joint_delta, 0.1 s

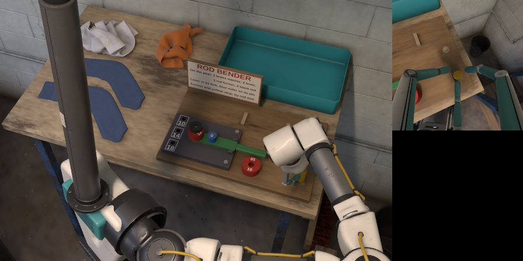R joints 111 55 -101 120 -108 73 1, 568 -167 99, 48 3 -87, -34 -91 -23, 37, tips 0 -25 199, 21 13 199, -21 12 199. Torso joints 273. Camera -170 -567 1330, 39 46 -80, 75 -66 -1

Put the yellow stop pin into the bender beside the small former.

R482500493502478489509500t500500500i500500500m500500500
